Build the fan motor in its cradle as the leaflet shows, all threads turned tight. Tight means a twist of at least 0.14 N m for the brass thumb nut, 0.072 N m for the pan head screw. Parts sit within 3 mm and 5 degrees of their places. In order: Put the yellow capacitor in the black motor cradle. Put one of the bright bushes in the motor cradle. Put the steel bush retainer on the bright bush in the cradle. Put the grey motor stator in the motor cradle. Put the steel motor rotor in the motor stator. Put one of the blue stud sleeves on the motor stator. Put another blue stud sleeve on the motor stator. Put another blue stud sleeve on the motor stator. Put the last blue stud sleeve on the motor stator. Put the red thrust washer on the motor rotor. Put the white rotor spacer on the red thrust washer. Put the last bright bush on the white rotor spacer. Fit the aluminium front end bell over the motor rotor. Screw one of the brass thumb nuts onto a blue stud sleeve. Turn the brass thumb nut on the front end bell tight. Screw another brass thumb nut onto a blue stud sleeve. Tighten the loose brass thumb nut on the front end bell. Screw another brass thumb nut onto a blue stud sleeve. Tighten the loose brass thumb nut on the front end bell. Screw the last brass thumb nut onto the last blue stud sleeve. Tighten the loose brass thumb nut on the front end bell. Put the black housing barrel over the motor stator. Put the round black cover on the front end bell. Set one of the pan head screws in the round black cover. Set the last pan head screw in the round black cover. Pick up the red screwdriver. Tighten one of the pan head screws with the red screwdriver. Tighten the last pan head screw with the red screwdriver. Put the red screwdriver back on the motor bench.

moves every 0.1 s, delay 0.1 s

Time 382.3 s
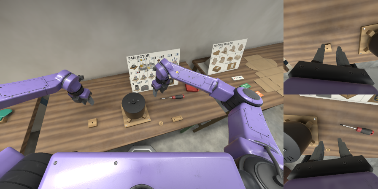C558 R528637342500600500583500556046e598584298 L416636323500600500599500489038e370550260 E500557

R557532524500451500500
R557532524500451500500e520500484
R557532524500451500500e517502485
R556534522500452500500
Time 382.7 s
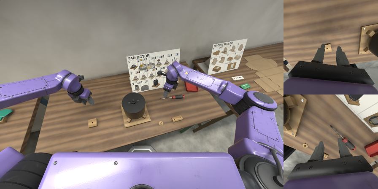C558 R545646349500600500545500590046e605583293 L416636323500600500599500489038e370550260 E500557

R553536521500455500500
R544538517501462500500
R530540512501473500500
R517533507
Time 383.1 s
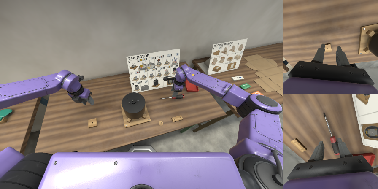C558 R560657355500600500500500600046e609584289 L416636323500600500599500489038e370550260 E500557

R508522503500493500500
R503511501
hold
hold
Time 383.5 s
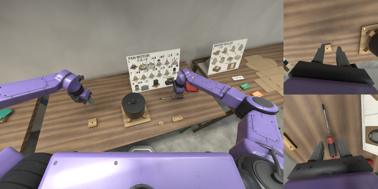C558 R564664357500600500491500600046e608587289 L416636323500600500599500489038e370550260 E500557

hold
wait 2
R500509499
R501519499
R502527498
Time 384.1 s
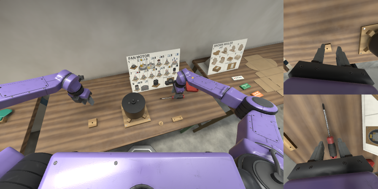C558 R564665357500600500491500600046e608587289 L416636323500600500599500489038e370550260 E500557

R502529498
R502524499
R501517499
R500509500
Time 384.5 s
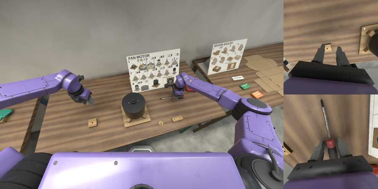C558 R564673356500600500491500600046e606590289 L416636323500600500599500489038e370550260 E500557

hold
hold
hold
hold
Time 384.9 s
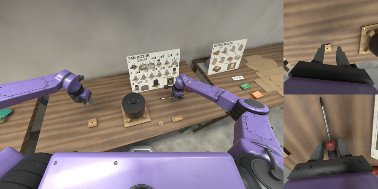C558 R564675356500600500491500600046e606591289 L416636323500600500599500489038e370550260 E500557

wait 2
R500500500500500499460
R500500500500500499460
R500500500500500500469
hold
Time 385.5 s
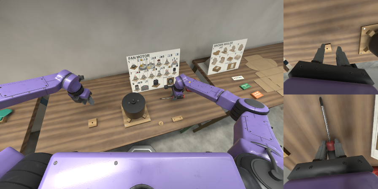C558 R564676356500600500491500600027e606591290 L416636323500600500599500489038e370550260 E500557

R500493499500501500500 L507497500500500495511
R499480499500503500500 L520491499500499487500
R494466496500511500500e509490496 L535484499500498477500
R486456491500523500500 L548479498499498470500
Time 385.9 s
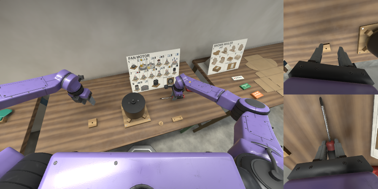C558 R564674356500600500492500600027e606590289 L418636323504600500599496489049e370551259 E500557

R477452485500538500500 L555474497499498465500
R470453481500550500500 L558472497499498462500
R466455478500558499500 L559470498499498461500
R464456477500563499500e500496501 L559469498498498460500
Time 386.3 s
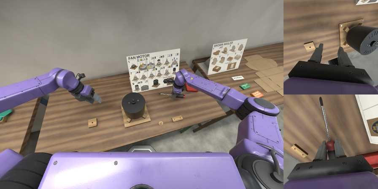C558 R558660352500600500523500597027e609587288 L433629323536593500593464491049e367557256 E500557

R462456475500564500500e497499503 L559467499498498460500
R462456475500565500500e496499504 L558466499498498460500
R462457475500565500500e492501507 L557465499498498460500
R463457476500565500500 L556465499498498460500
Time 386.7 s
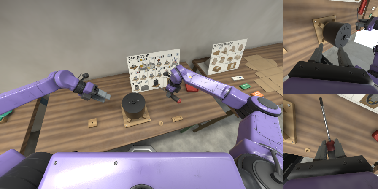C558 R547647345500600500578500562027e609586289 L451620322570571498571430494049e367561255 E500557

R464459477500562500500 L552467499498498462500
R467462479500557500500 L547470499498498466500
R471466481500551500500 L542473500498498469500e503513516
R473469482499547500500 L537476499498498474500e503523515
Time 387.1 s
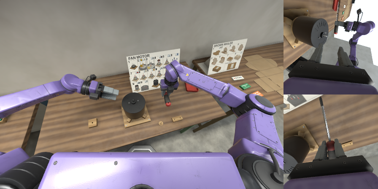C558 R536635338500600500600500501027e606586291 L467609321592539498539408497049e368562259 E500557

R475471483499544500500 L530480499498499477500e503533509
R475472484499542500500 L526482499498499480500e502539505
R474470483500544500500 L518486499498499484500e503538502
R470466481500550500500 L511491500e502527500
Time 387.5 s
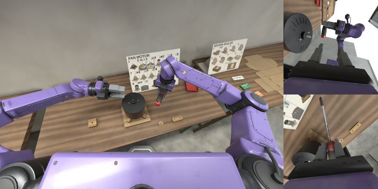C558 R528625333500600500589500454027e601586295 L478603321599514498514401499049e369570263 E500557

R466461478500557500500
R463458476500562500500
R464459477500561500500e470484519 L506499500
R468463479500555500500e474479517 L517500500
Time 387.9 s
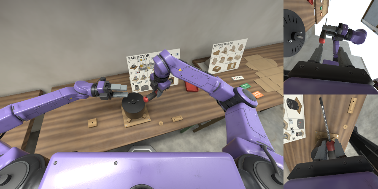C558 R519614327500600500551500414027e594585300 L481600321600506499506400500049e369576263 E500557

R476471483499543500500e480478513 L530501499
R486482489499527500500e488485508 L541503499e513517524
R494491495 L545503499e517523526
L544503499e517524524
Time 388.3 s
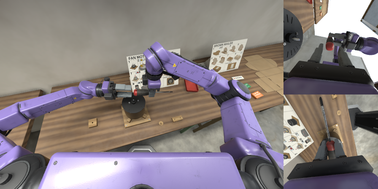C558 R510604321500600500503500400027e588580304 L488601321600505499505400500049e372578268 E500557

L535501500e515520519
L522500500
hold
hold
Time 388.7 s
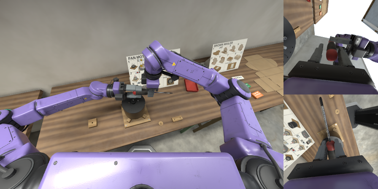C558 R510604321500600499499499400027e587579304 L499602321600505499505400500049e376585274 E500557

hold
hold
L501500500500500500460
L501500500500500500460
